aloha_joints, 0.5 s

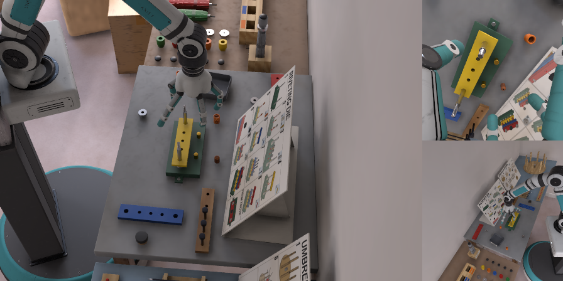R joints 25 19 118 0 44 26, 475 -193 156, -1 0 -100, 63 -78 0, 115, tips 0 -70 147, 113 -37 129, 38 51 147, -37 51 147, -112 -37 129. Torso joints 686. Base. Camera 191 -1216 1346, 19 59 -79, 95 -31 0
[0.435, 0.330, 2.053, -0.005, 0.764, 0.460, 0.73, 0.000, -0.070, 0.147, 0.113, -0.037, 0.129, 0.038, 0.051, 0.147, -0.037, 0.051, 0.147, -0.112, -0.037, 0.129, 0.686, 0.000, 0.000, 0.000]

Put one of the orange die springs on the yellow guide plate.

[0.372, 0.385, 1.985, -0.003, 0.774, 0.855, 0.49, 0.000, -0.054, 0.147, 0.114, -0.037, 0.128, 0.024, 0.034, 0.147, -0.024, 0.033, 0.147, -0.112, -0.037, 0.129, 0.686, 0.000, 0.000, 0.000]
